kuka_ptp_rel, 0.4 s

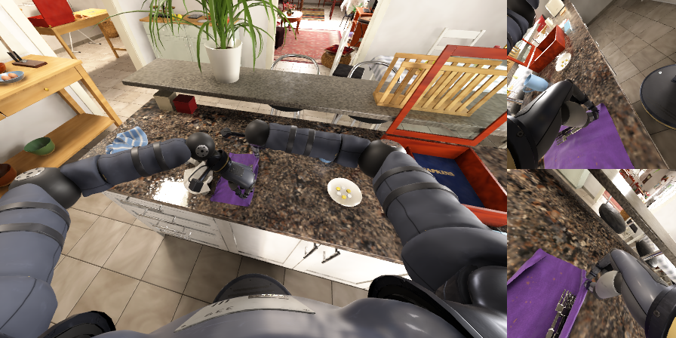R joints 71 24 -83 94 35 -88 85, 598 -71 45, 1 -1 -100, 96 -26 1, 0, tips 15 39 124, 17 53 124, 7 45 62, -11 43 56, -22 42 51. L joints 71 33 -85 106 96 -58 -39, 410 -1 46, 0 -1 -100, 26 97 -1, 0, tips 14 -39 125, 17 -51 126, 6 -45 63, -10 -43 56, -22 -42 51. Torso joints 751. Base. Head -6 52. Camera 125 -7 546, 62 -6 -78, -10 -100 0

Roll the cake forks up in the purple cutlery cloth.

R: PTP_REL {A1 0.11, A2 -0.17, A3 -0.12, A4 -0.26, A5 0.07, A6 0.11, A7 0.02}
L: PTP_REL {A1 -0.02, A2 0.07, A3 0.01, A4 -0.03, A5 0.05, A6 -0.01, A7 -0.11}
